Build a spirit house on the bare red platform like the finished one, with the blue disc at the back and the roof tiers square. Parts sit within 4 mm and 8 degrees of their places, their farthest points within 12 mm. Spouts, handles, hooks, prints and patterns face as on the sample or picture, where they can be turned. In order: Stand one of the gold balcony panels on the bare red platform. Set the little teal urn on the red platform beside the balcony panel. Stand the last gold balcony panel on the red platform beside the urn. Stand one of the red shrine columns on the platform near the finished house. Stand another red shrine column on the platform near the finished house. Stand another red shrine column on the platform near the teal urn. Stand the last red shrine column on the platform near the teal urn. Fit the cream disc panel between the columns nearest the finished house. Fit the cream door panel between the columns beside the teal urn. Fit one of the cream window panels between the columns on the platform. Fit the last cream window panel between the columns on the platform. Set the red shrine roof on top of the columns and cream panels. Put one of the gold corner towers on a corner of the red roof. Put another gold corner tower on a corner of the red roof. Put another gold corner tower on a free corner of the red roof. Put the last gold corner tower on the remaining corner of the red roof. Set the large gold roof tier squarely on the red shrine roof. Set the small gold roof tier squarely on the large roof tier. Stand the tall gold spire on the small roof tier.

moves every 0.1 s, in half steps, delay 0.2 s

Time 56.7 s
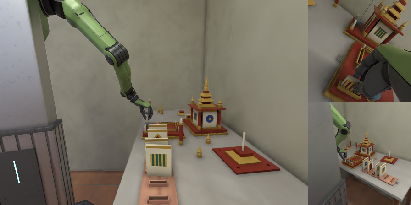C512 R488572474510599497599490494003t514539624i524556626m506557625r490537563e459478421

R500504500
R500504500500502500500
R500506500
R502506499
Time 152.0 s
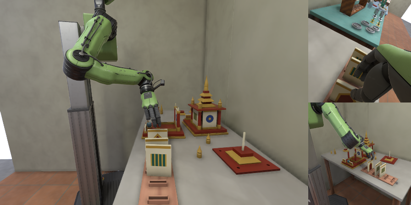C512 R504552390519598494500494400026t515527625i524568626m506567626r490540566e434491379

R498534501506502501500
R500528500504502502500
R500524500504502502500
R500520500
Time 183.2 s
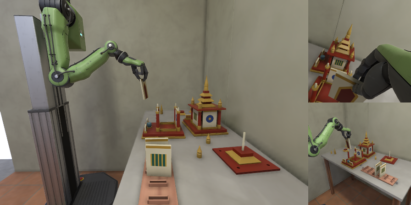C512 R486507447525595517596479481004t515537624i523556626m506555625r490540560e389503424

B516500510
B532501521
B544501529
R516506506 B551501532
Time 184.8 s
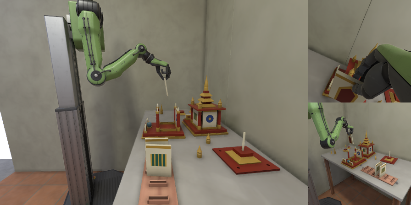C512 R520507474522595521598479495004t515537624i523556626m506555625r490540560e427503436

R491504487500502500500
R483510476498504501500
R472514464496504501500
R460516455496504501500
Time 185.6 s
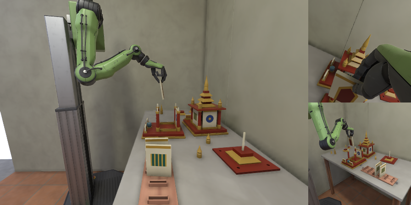C512 R509512462522596516598479492004t515537624i523556626m506555625r490540560e415497416

R482554486500494503500
R495558496498494501500
R500560500498494501500
R501558502500496500500
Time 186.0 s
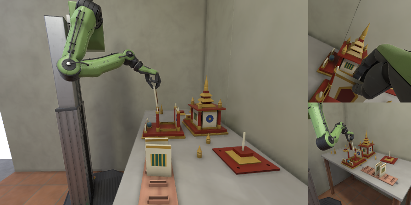C512 R502522456520597516598481496004t515537624i523556626m506555625r490540560e407493410

R500560500500496500500
R500558500
R500554500500498500500
R500550500500498500500
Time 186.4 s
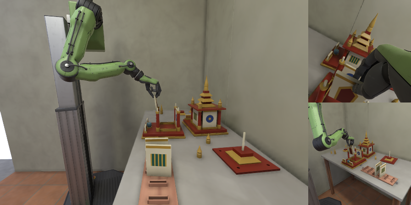C512 R502536456519597516598481499004t515537624i523556626m506555625r490540560e404494414

R500540500
R500530500
R500524500
R500520500502500499500
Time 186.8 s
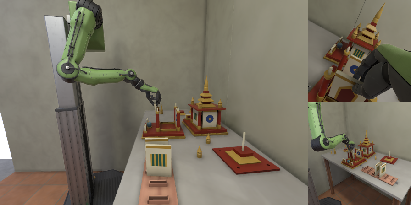C512 R503546456518597517598481501004t515537624i523556626m506555625r490540560e403496417

R500512500
R500504500500500500500
hold
hold
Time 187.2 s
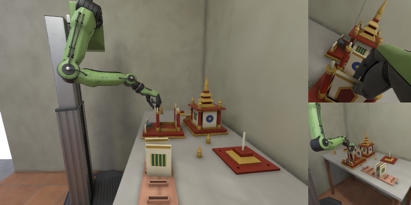C512 R502549456519597517598481501004t515537624i523556626m506555625r490540560e403496418

R501504502
R504510502
R503512500
R501510502
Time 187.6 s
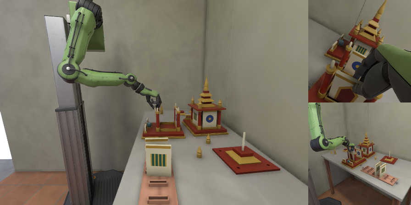C512 R503550456518597517598481501004t515537624i523556626m506555625r490540560e403496418

R500506503500498500500
R499502506
hold
R501498504
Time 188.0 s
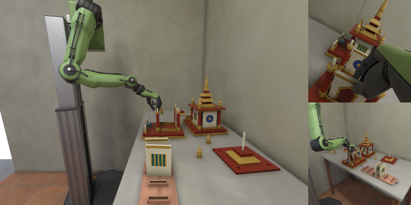C512 R503552457518597517598481501004t515537624i523556626m506555625r490540560e403497420

hold
hold
hold
R500502500
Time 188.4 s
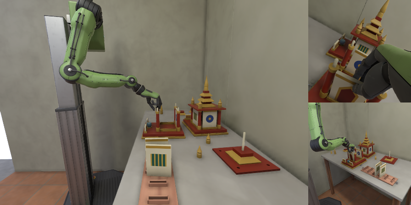C512 R503552457518597517598481501004t515537624i523556626m506555625r490540560e403497420

R500506500
R500508500
R500508500
hold
hold
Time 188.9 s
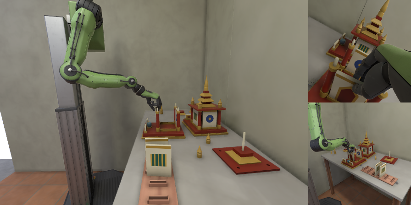C512 R503553457518597517598481501004t515537624i523556626m506555625r490540560e403497420

R500502500
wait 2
R505502497498500501500
R510504493497500502500
R513506493495500503500
R513506493495500503500
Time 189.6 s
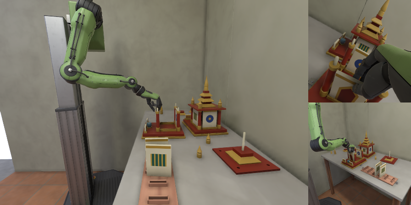C512 R504554457518597516598482501004t515537624i523556626m506555625r490540560e405497420

R509508496
R505512497
hold
hold
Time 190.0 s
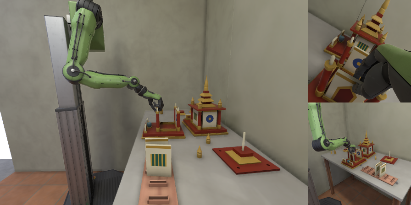C512 R506555456516598514599483502004t515537624i523556626m506555625r490540560e407498421

R500502500t501506499i499496499m500497499r500499501
R500500500t500502500i500499500m500499500
Rt500499500i500501500m500501500r500501500
Rt500498500i500502500m500502500r500501499
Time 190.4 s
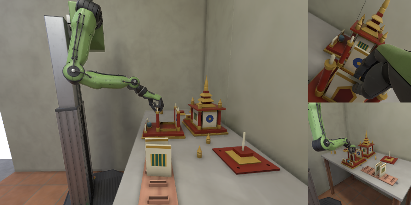C512 R506555456516598514599483502004t515537624i523557626m506556626r490539560e407498421

Rt500496499i500503499m500503499
R503496500t500496500i500504500m500504500
R501480502t500492500i500508500m500509500r500500503
R496464501499498498500i500507500r500500505
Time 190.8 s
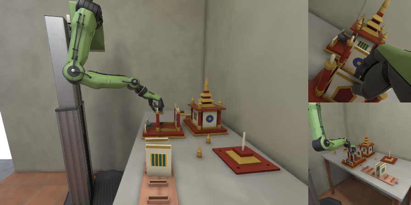C512 R506555456516598514599483502010t515534624i523559625m506559625r490540560e407498421

R470460497494492499500
R440466496488486501500r500500503
R418484495484478502500
R405500494483472500500
